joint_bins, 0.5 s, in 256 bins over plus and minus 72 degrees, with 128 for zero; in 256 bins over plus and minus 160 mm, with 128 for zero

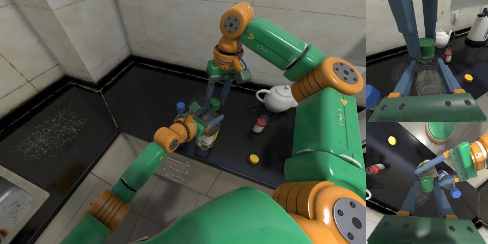R joints 104 54 -85 84 -83 106 -134, 393 -260 1077, 0 2 -100, 23 97 2, 35. L joints 39 -15 -58 71 -143 32 -11, 395 -269 1015, 35 -88 -31, -93 -37 0, 53. Torso joints 853. Camera 123 -32 1414, 56 -24 -80, -39 -92 0

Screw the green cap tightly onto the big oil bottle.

128 128 128 128 128 128 131 83 128 128 128 128 128 128 128 143 128
